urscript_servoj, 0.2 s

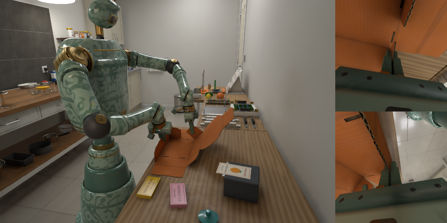R joints 44 33 -70 107 82 -75 -7, 371 -26 56, -1 51 -86, -100 -1 1, 3. L joints 86 21 -114 84 92 -70 92, 506 107 54, 15 0 -99, -2 100 0, 2. Torso joints 362. Base. Camera 651 -996 500, -24 93 -28, 97 24 -3
servoj([0.7704, 0.5689, -1.2194, 1.8654, 1.4266, -1.3052, -0.1214]) # right
rq_move(249) # right
servoj([1.4976, 0.3674, -1.9840, 1.4733, 1.6138, -1.2172, 1.6061]) # left
rq_move(250) # left
set_torso([0.362])
set_base([0.000, 0.000, 0.0000])

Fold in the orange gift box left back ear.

servoj([0.7701, 0.5625, -1.2238, 1.8557, 1.4284, -1.3077, -0.1247]) # right
rq_move(254) # right
servoj([1.4978, 0.4008, -2.0278, 1.6178, 1.3624, -1.1842, 1.8204]) # left
rq_move(253) # left
set_base([0.000, 0.000, -0.0001])
